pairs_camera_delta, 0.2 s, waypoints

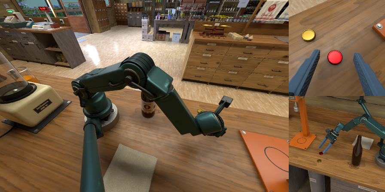R 284 119 412, 57 24 79, 57 57 -59, 62. Camera 411, 0 -72 -69

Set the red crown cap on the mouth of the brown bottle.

position x=+5 y=+7 z=+16 rotation rx=-0.4 ry=+0.8 rz=+0.1 grip=-8
